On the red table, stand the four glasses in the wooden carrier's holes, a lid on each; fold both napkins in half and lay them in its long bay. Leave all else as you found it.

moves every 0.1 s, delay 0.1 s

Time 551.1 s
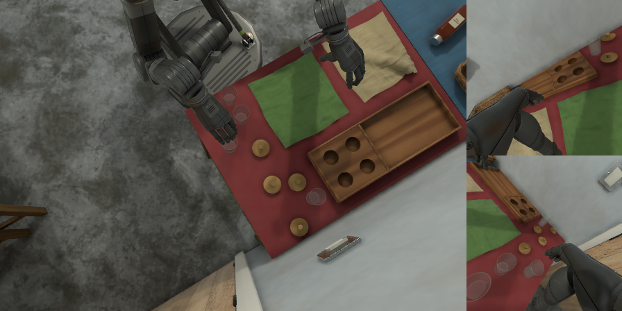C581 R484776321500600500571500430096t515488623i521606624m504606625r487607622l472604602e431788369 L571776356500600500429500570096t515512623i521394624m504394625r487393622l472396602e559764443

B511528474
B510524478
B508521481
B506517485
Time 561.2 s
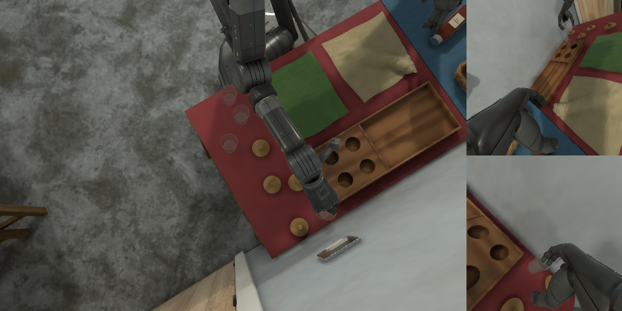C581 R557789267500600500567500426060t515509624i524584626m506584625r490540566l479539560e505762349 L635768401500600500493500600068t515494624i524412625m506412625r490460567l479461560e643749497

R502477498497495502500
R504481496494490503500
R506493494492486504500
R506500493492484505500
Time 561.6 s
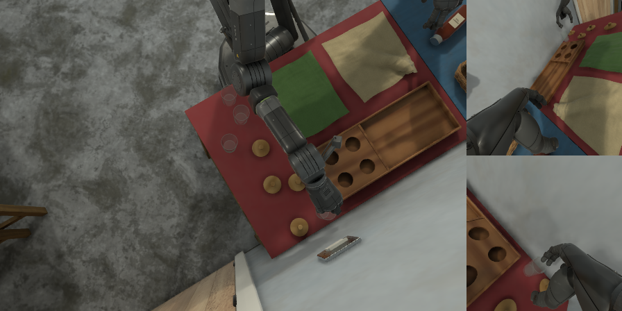C581 R559783265497600494574498433060t515509624i524584626m506584625r490540566l479539560e505759346 L635768401500600500493500600068t515494624i524412625m506412625r490460567l479461560e643749497

R506501493492484505500
R506502493491484504500
R505502494491484504500
R505502494491484504500
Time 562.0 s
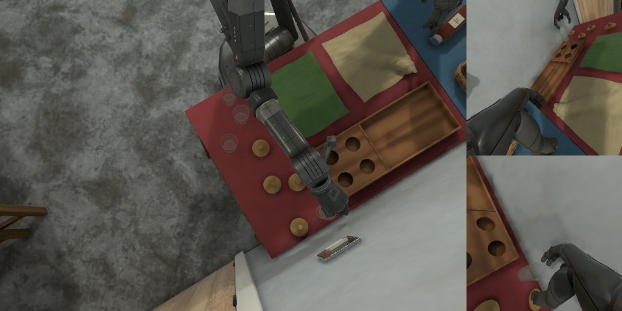C581 R561784261493598480588496452060t515509624i524584626m506584625r490540566l479539560e503757343 L635768401500600500493500600068t515494624i524412625m506412625r490460567l479461560e643750497

R506502494491484505500
R506502493491484505500
R505502493492484505500
R503507495493487503500
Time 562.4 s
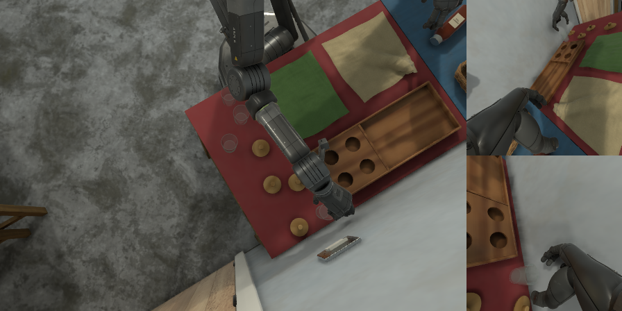C581 R564785258493594466597498475060t515509624i524584626m506584625r490540566l479539560e503754341 L635768401500600500493500600068t515494624i524412625m506412625r490460567l479461560e643750497

R502510497495491502500
R501509499
R501504500
hold
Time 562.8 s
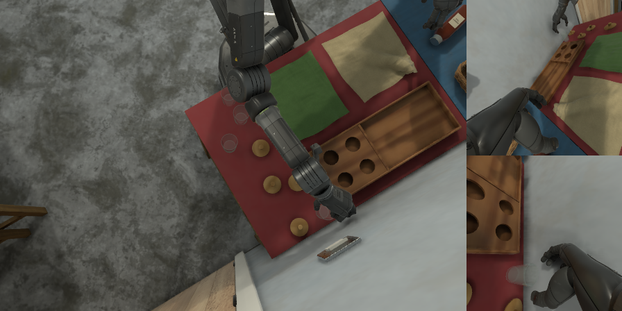C581 R565788256494591460599500485060t515509624i524584626m506584625r490540566l479539560e503754341 L635768401500600500493500600068t515494624i524412625m506412625r490460567l479461560e643750497

R500499501500500500500
hold
hold
R499509501
R499518501
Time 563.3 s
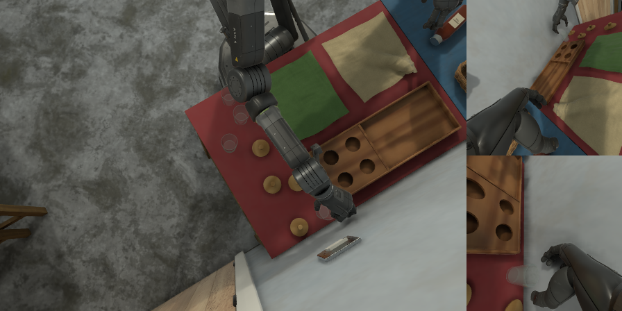C581 R565789256494591460599500485060t515509624i524584626m506584625r490540566l479539560e503754341 L635768401500600500493500600068t515494624i524412625m506412625r490460567l479461560e643750497

R500523501
R500521500t500503500i500498500m500497500
R499515501t500509500i500492500m500492500
R499507501t500512500i500488500m500488500
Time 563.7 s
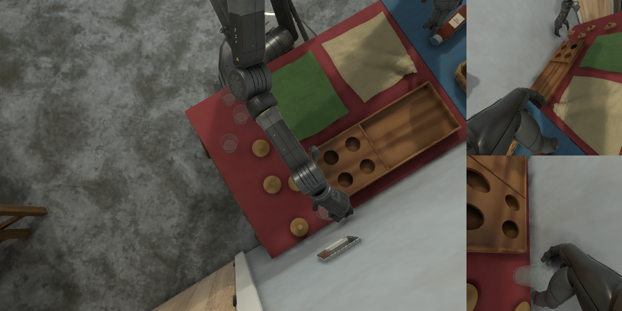C581 R565798256494591460599500485057t515511624i524583626m506583625r490540566l479539560e504756342 L635768401500600500493500600068t515494624i524412625m506412625r490460567l479461560e643750497

R499502501t500503500i500496500m500496500
Rt500505499i500499499m500498499r500500499l500500499
Rt501513498i499497499m500495498r500500497l500500497
Rt502520496i499492498m500491497l501500497
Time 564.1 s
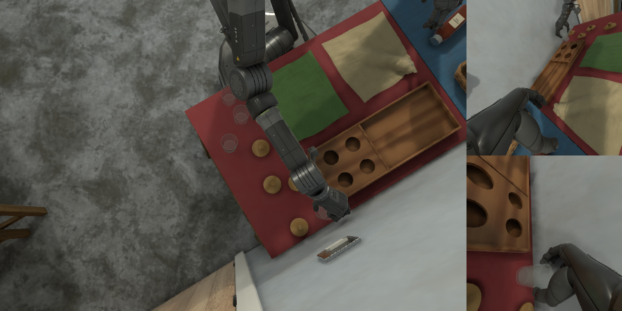C581 R565800256494591460599500485045t515517624i524576625m506577625r490540565l478539559e504756342 L635768401500600500493500600068t515494624i524412625m506412625r490460567l479461560e643750497

Rt502518497i499492499r500500497
Rt501520497i499490499m500489498r500500497l501501498
R500496501r500500497l500500498
R502483502t501519496r500500497l500500498e502501501
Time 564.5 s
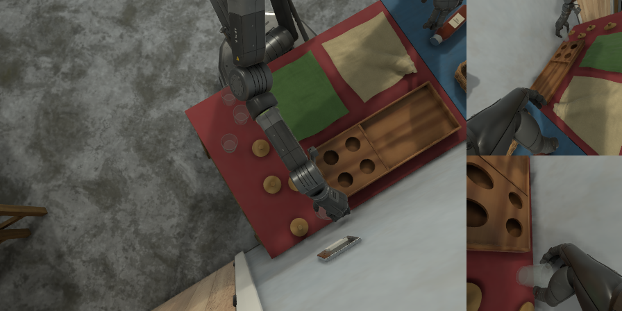C581 R565799256494591460599500485043t515518625i524575625m506577625r490540561l479540555e504756342 L635768401500600500493500600068t515494624i524412625m506412625r490460567l479461560e643750497

R506469506500501500500m500489497r500500497l500500498
R517465517500504500500
R528470528500506500500r500501498l500501498
R536482536500507500500
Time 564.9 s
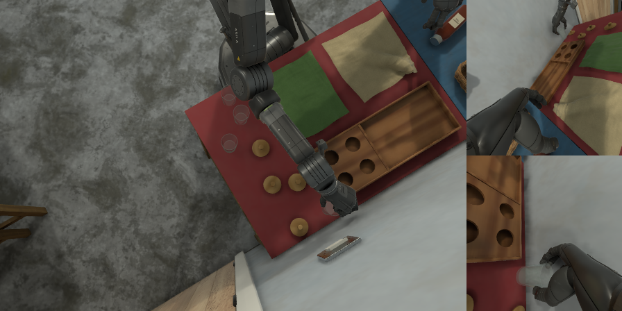C581 R571788262492591460598500481043t515518624i524575625m506577625r491540558l479540553e506758344 L635768401500600500493500600068t515494624i524412625m506412625r490460567l479461560e643750497

R539491539500508500500
R540497540500508500500t501520496r499501499l500501499
R540497539500508500500
R541496540500509500500e522505514
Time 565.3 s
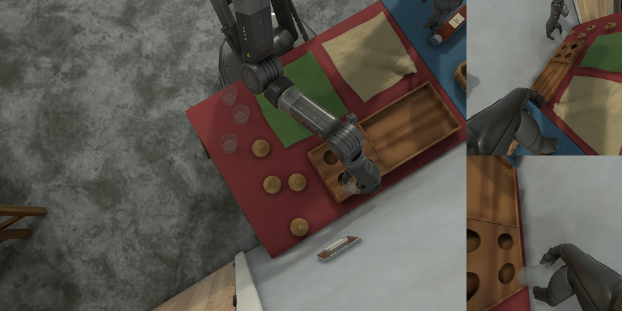C581 R588785279487591461595500470043t515518624i524575625m506577625r490542557l478542552e515763352 L635768401500600500493500600068t515494624i524412625m506412625r490460567l479461560e643750497

R538497538500508500500r500501499l500500499e514500506
R527503527500506500500e508499502
R515509516500504499500e503499501
R506509508e498499499
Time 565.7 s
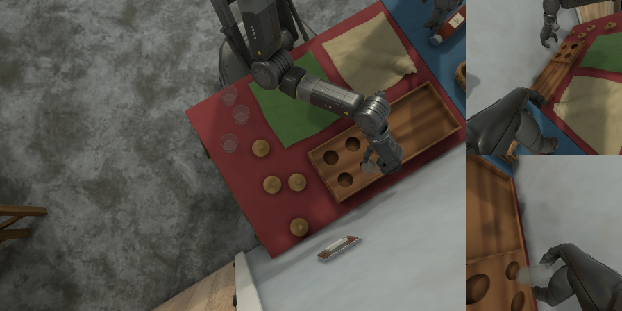C581 R600787291484591462592500461043t515518624i524575625m506577625r490542556l478542551e520763354 L635768401500600500493500600068t515494624i524412625m506412625r490460567l479461560e643750497

R501504503e496498496
hold
R499499500
hold
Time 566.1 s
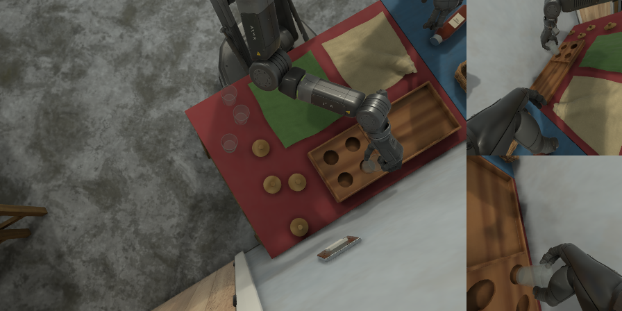C581 R600788292484591463592500460043t515518624i524575625m506577625r490542556l478542551e519762353 L635768401500600500493500600068t515494624i524412625m506412625r490460567l479461560e643749497

hold
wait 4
R500507500
R501516500
R500520500
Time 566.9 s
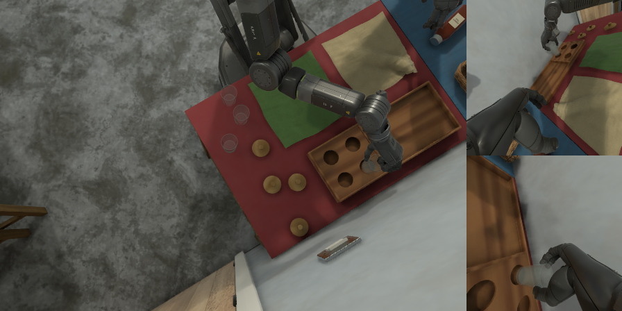C581 R601792292484591463592500460043t515518624i524575625m506577625r490542556l478542551e519763354 L635768401500600500493500600068t515494624i524412625m506412625r490460567l479461560e643749497

R500518500
R499514500
R499509501
R499504501
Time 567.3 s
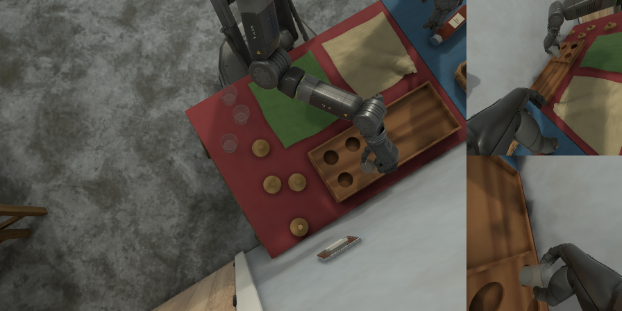C581 R601798291484591462592500460043t515518624i524575625m506577625r490542556l478542551e519764355 L635768401500600500493500600068t515494624i524412625m506412625r490460567l479461560e643749497

R499502501
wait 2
Rt501510499i500495500m500494499
R498501500t501500500i500500501m500499500
R498500500t500499500i500501500m500501500
R498500500t500499500i500502500m500502500
Rt500499500i500502499m500502500
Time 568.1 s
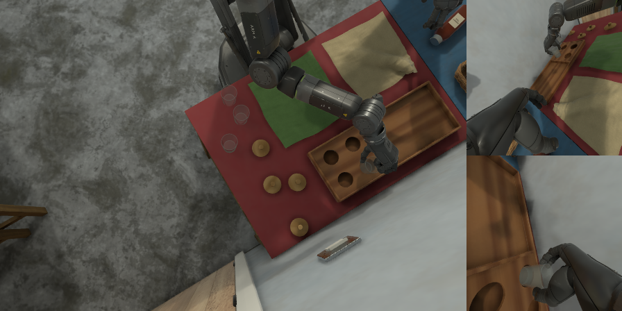C581 R601798292484591462592500460047t514516624i524577626m506579625r490542556l478542551e519764355 L635768401500600500493500600068t515494624i524412625m506412625r490460567l479461560e643749497

Rt500498500i500503500m500503500
Rt500495500i500505500m500505500r500500503l500499503
Rm500503500r500499504
Rr500497504l501498506
R499496500t501499500r500499505
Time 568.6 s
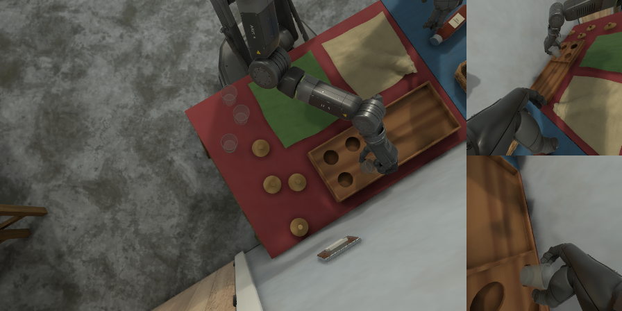C581 R601798292484591463592500460055t514512624i524582626m506583625r490542559l478541553e519764355 L635768401500600500493500600068t515494624i524412625m506412625r490460567l479461560e643749497

R499481500r500500504l500500503
R496467502r500501503l500500502
R481467507502500499500r500500502
R464477514504500499500r500500502l501500501
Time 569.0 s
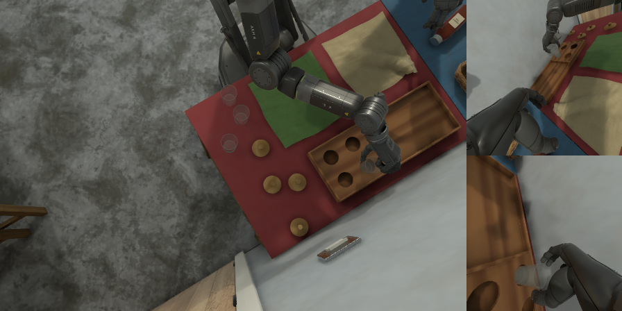C581 R600790292485591463592499460057t515511624i524582626m506583625r490541564l478539558e517763354 L635768401500600500493500600068t515494624i524412625m506412625r490460567l479461560e643749497

R451489519505500498500l501500501
R446496520506500498500r500500501
R444499521506500498500
R446499521506500498500
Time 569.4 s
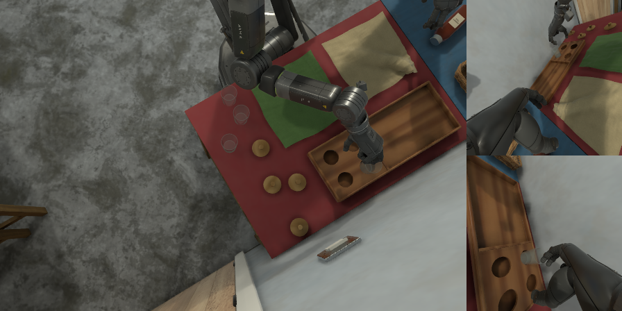C581 R580785300487594469592500460057t515511624i524582626m506583625r490541566l479539559e497768357 L635768401500600500493500600068t515494624i524412625m506412625r490460567l479461560e643749497

R447500521506500498500
R446500521507500498500
R446500521507500498500
R446500521506500498500
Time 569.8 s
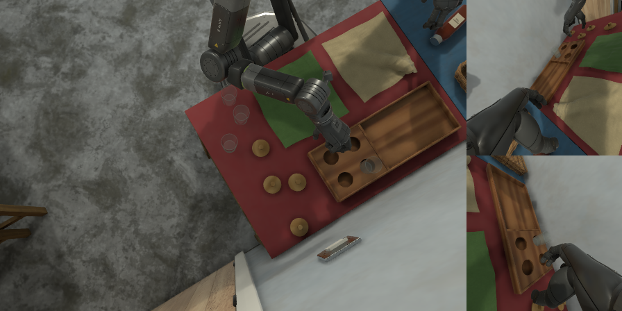C581 R558785308491597478592500461057t515511624i524582626m506583625r490541566l479539559e476768364 L635768401500600500493500600068t515494624i524412625m506412625r490460567l479461560e643749497

R446500521506500498500e451492528
R447500520506500498500e454490532
R447500520507501497500e456487535
R447500520507500498500e458486537
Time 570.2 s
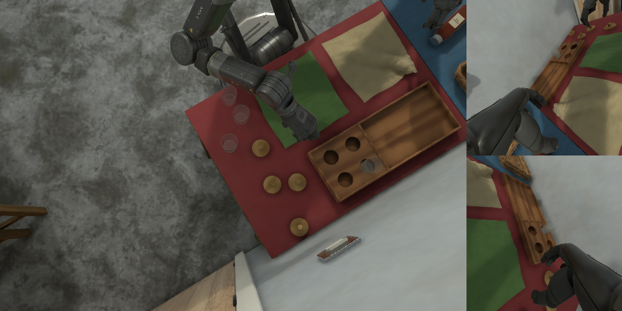C581 R535785317494599485592499461057t515511624i524582626m506583625r490541566l479539559e455764377 L635768401500600500493500600068t515494624i524412625m506412625r490460567l479461560e643749497

R448500520506500498500
R447501521506500498500
R448500520506500498500
R450501519506500498500
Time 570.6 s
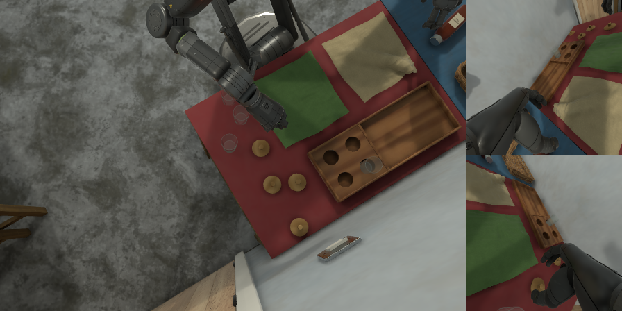C581 R513786326498600494592499461057t515511624i524582626m506583625r490541566l479539559e441757394 L635768401500600500493500600068t515494624i524412625m506412625r490460567l479461560e643750497

R464506514504500499500
R479511508503500500500
R491509503
R497505500
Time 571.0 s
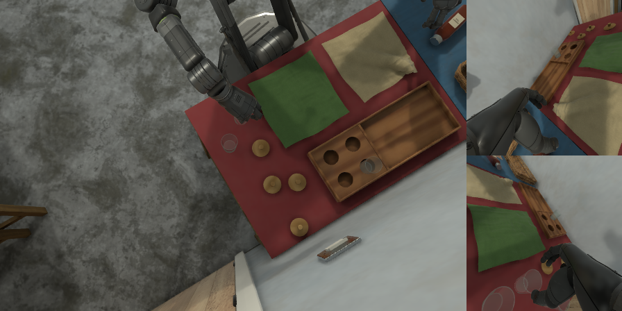C581 R499788331500600499592500461057t515511624i524582626m506583625r490541566l479539559e438754403 L635768401500600500492500600068t515494624i524412625m506412625r490460567l479461560e643750497

hold
hold
hold
hold
hold
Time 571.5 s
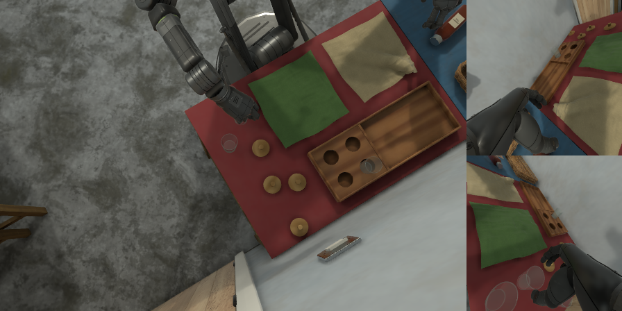C581 R499789331500600500592500461057t515511624i524582626m506583625r490541566l479539559e438754404 L635768401500600500493500600068t515494624i524412625m506412625r490460567l479461560e643750497

R503500499
hold
hold
hold
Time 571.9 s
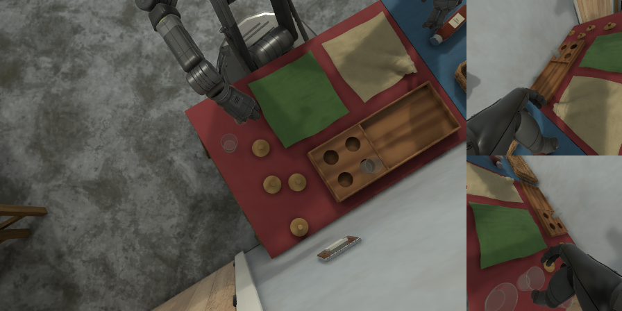C581 R499789331500600500592500461057t515511624i524582626m506583625r490541566l479539559e438754403 L635768401500600500493500600068t515494624i524412625m506412625r490460567l479461560e643750497

R503509499
R504518498
R503523498e508509505
R501521499t500503500i500498500m500497500
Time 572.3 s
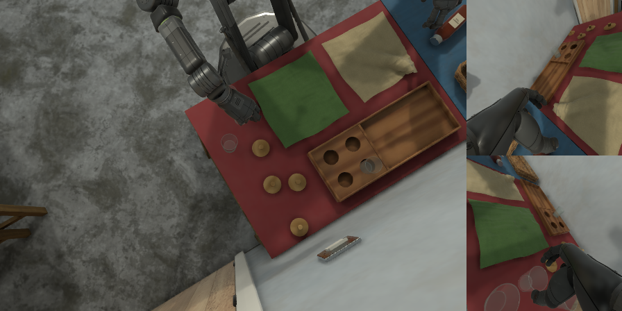C581 R500795331500600500592500461057t515511624i524582626m506583625r490541566l479539559e440756404 L635768401500600500493500600068t515494624i524412625m506412625r490460567l479461560e643750497

R501515500t500508500i500492500m500491500
R501508499t500504500i500495500m500495500
R501503499t500506499i499497499m500497499r500500499
Rt500513498i499495499m500495498r500500497l500500498
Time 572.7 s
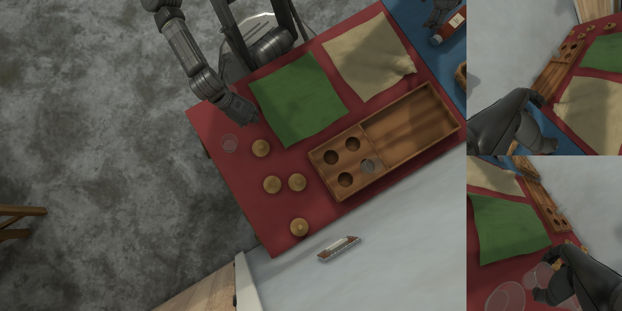C581 R500800331500600500592500461046t515516624i524577625m506577625r490541566l479539559e441757405 L635768401500600500493500600068t515494624i524412625m506412625r490460567l479461560e643750497

Rt501520496i499491498m500491497
Rm500491498r500500497l501500497
Rt501519497i499490499m500490498r500500497
Ri499490499r500500497l501500498
R501497499m500490498r500500497l500500498
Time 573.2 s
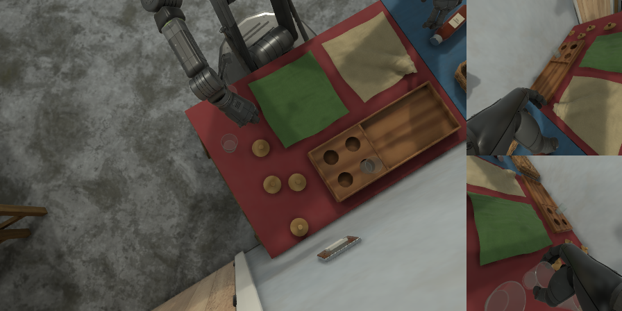C581 R500800331500600500592500461043t515518624i524576625m506576625r490540561l479539556e441757405 L635768401500600500493500600068t515494624i524412625m506412625r490460567l479461560e643750497

R504485497l500500498
R510473493500501500500t502520496r500501497l500500498
R524471485500502500500
R537478477500502500500l500501498
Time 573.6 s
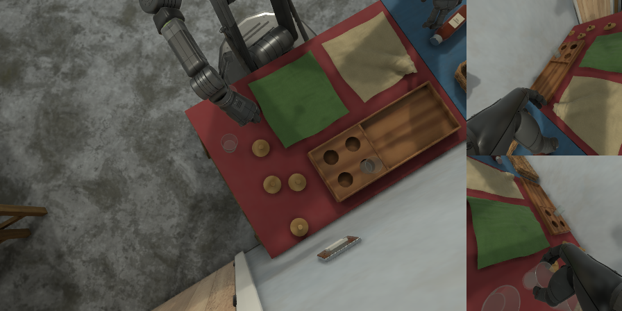C581 R503793329500600500591500460043t515518624i524575625m506576625r490541558l479540553e441757399 L635768401500600500493500600068t515494624i524412625m506412625r490460567l479461560e643750497

R545486472500502500500r499501498
R547492470500503500500e525512452
R547495471500503500500e530512455
R547496471500503500500r500502499l500501499e533510458
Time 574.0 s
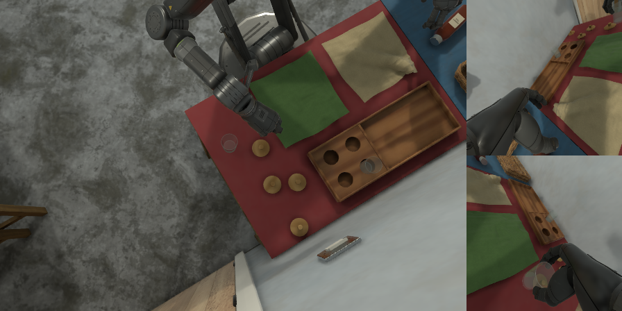C581 R521788318500600500590500456043t515518624i524575625m506576625r490542556l479540552e451761378 L635768401500600500493500600068t515494624i524412625m506412625r490460567l479461560e643750497

R546496471500503500500
R547496471500503499500
R546497471499503499500
R546498472499503499500
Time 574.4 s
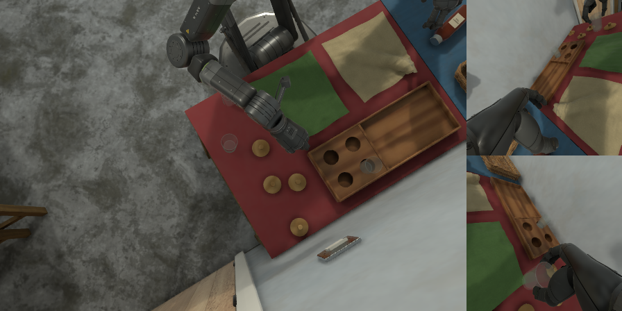C581 R541787306499600501588501453043t515518624i524575625m506576625r490543555l478541551e467763362 L635768401500600500493500600068t515494624i524412625m506412625r490460567l479461560e643749497

R547497472500503499500
R547497472500503500500e549500476
R546497472499503500500e550498479
R547497472499502499500
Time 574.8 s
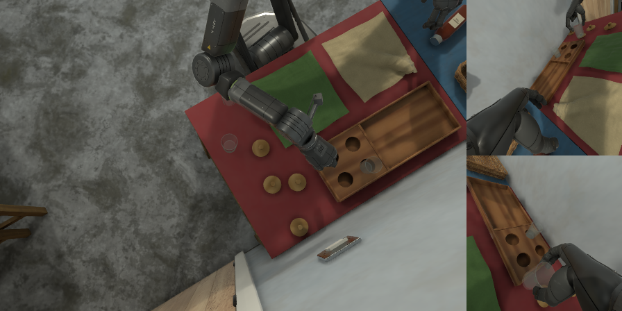C581 R560786294499600501586501449043t515518624i524575625m506576625r490543555l478541551e487763351 L635768401500600500492500600068t515494624i524412625m506412625r490460567l479461560e643749497

R546497472499502499500
R544498473499503499500
R532504481
R519509490
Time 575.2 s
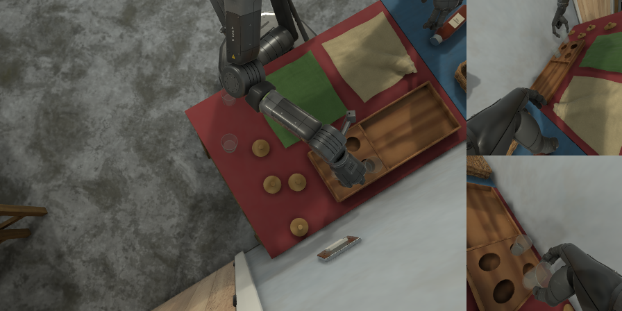C581 R579785282499600500584501446043t515518624i524575625m506576625r490543555l478541551e505758344 L635768401500600500492500600068t515494624i524412625m506412625r490460567l479461560e643749497

R508509497
R502504499
hold
R500500501500501500500
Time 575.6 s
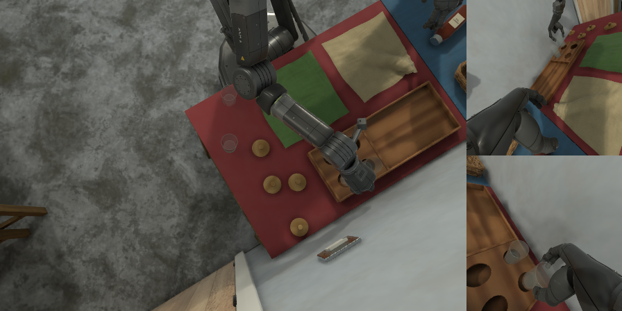C581 R583789280500600500584500445043t515518624i524575625m506576625r490543555l478541551e507758344 L635768401500600500493500600068t515494624i524412625m506412625r490460567l479461560e643749497

hold
hold
hold
hold
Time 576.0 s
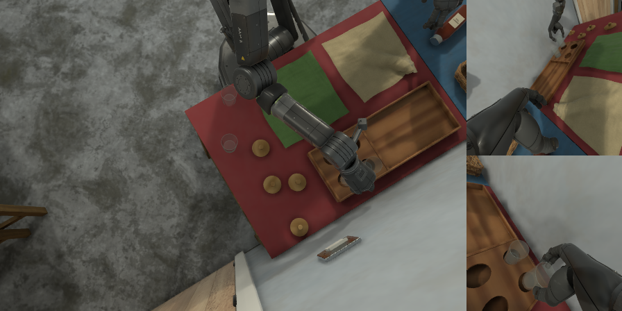C581 R583789280500600500583500445043t515518624i524575625m506576625r490543555l478541551e507758345 L635768401500600500493500600068t515494624i524412625m506412625r490460567l479461560e643749497

R498498501
R497498502
hold
R499498501
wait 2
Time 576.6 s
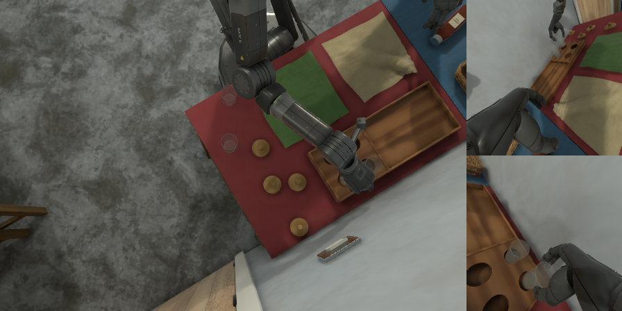C581 R582789281500600500583500445043t515518624i524575625m506576625r490543555l478541551e507758345 L635768401500600500493500600068t515494624i524412625m506412625r490460567l479461560e643749497

R500507500
R501515500
R501520500
R500518500
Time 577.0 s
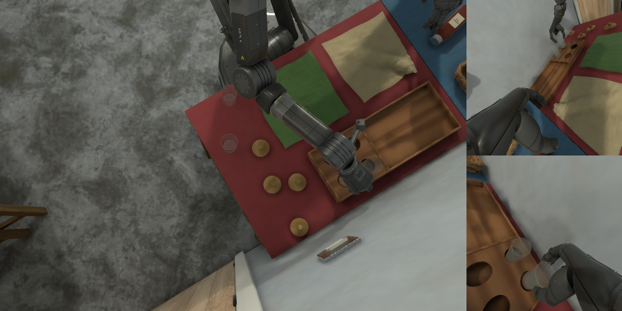C581 R583794280500600500583500445043t515518624i524575625m506576625r490543555l478541551e507759346 L635768401500600500493500600068t515494624i524412625m506412625r490460567l479461560e643749497

R499514501
R499508501
R499503501
hold
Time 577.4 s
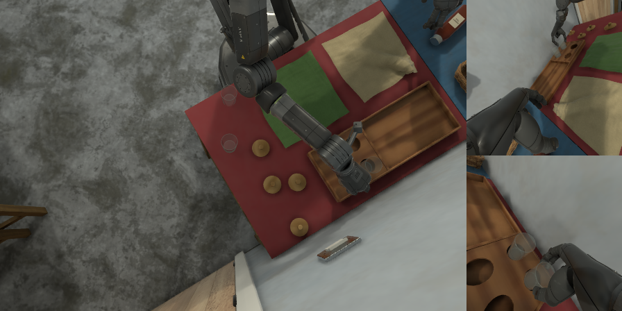C581 R583798281500600500583500445043t515518624i524575625m506576625r490543555l478541551e507760347 L635768401500600500493500600068t515494624i524412625m506412625r490460567l479461560e643749497

hold
Rt501515498i500493499m500493499
R499500500t500505500i500498500m500497500
R499499500t500499500i500501500m500501500
Rt500499500i500501500m500501500
Rt500499500i500502500m500502500
Rt500498500i500502500m500502500
Rt500494500i500505500m500505500r500499501l500499501
R500498501t500495500r500499502
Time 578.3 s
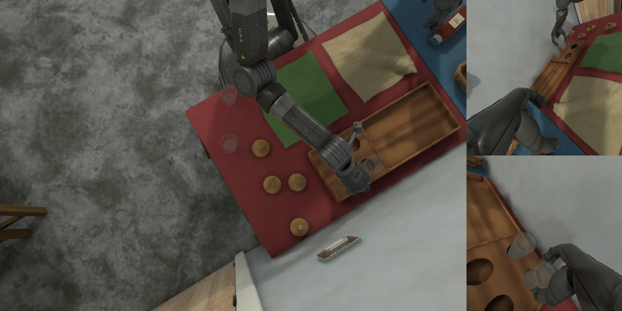C581 R583798280500600500583500445049t515515625i524578625m506579625r490543556l478541551e507760347 L635768401500600500493500600068t515494624i524412625m506412625r490460567l479461560e643749497

Rt500497500r500498506l500499504
R500496501r500499504
R499482500r500499506l501499506
R496467501r500499505
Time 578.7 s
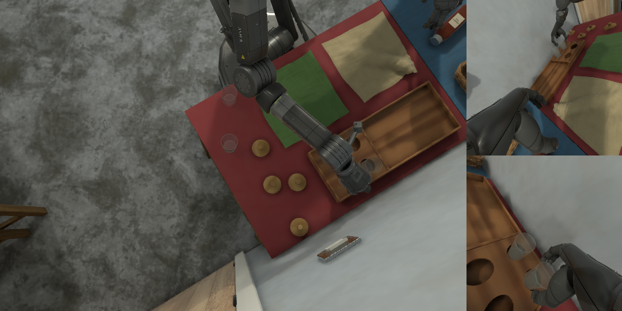C581 R583797281500600500583500445057t515510625i524582625m506583625r490541561l478540555e507759346 L635768401500600500493500600068t515494624i524412625m506412625r490460567l479461560e643750497

R481467506500502500500r500498503l501499504
R463478512500504500500t500501500r500500502
R450490516501505500500r500500501
R446496517501505500500
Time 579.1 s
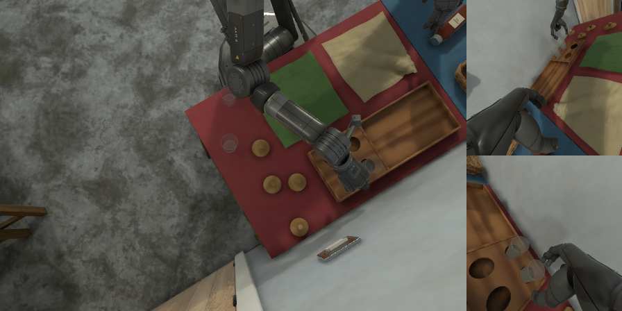C581 R573786283500600499581500442057t515511625i524582625m506583625r490540565l479539559e496761348 L635768401500600500493500600068t515494624i524412625m506412625r490460567l479461560e643749497

R445499517501506500500
R446500517500506500500
R446500518500506500500e456505526
R446500517500506501500e458503527
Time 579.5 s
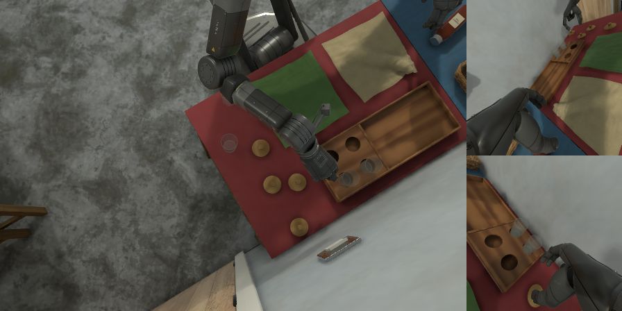C581 R550785290500600499576499435056t515511625i524582625m506583625r490540566l479539560e476764357 L635768401500600500493500600068t515494624i524412625m506412625r490460567l479461560e643749497

R446500517501506501500e459499528
R446500517501505500500e461497530
R446500517501505500500
R446500517500506501500
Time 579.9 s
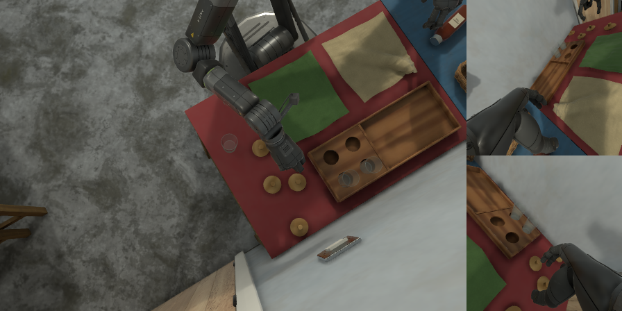C581 R527785297501600500571499429056t515511625i524582625m506583625r490540566l479539560e459763369 L635768401500600500493500600068t515494624i524412625m506412625r490460567l479461560e643750497

R446500517500506501500
R447500517501506500500
R447500517501506500500
R450501516500506501500
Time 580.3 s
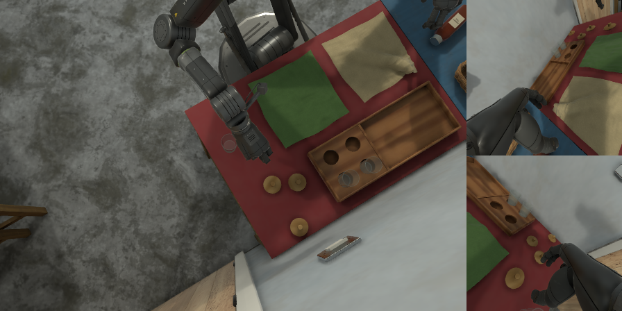C581 R504785304501600500564499423056t515511625i524582625m506583625r490540566l479539560e447761385 L635768401500600500493500600068t515494624i524412625m506412625r490460567l479461560e643750497

R463506511500504501500
R479510506
R491509502501501501500
R497504500
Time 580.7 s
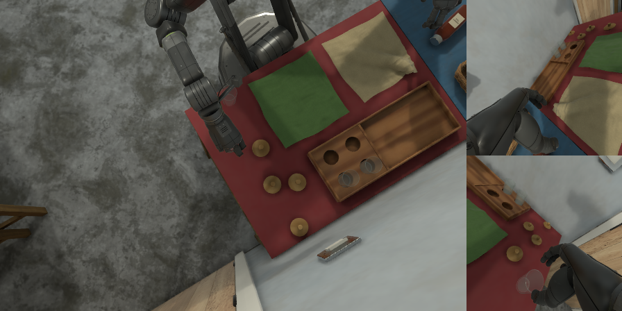C581 R490788308500600500560499420056t515511625i524582625m506583625r490540566l479539560e444760394 L635768401500600500493500600068t515494624i524412625m506412625r490460567l479461560e643750497

R500502500
R501500500500500500500
hold
R501499500
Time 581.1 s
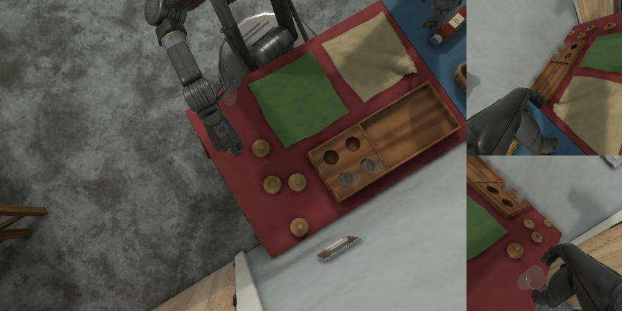C581 R490789308500600500560500420056t515511625i524582625m506583625r490540566l479539560e444760394 L635768401500600500493500600068t515494624i524412625m506412625r490460567l479461560e643750497

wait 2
R502500499
R503500499
R502500499
hold
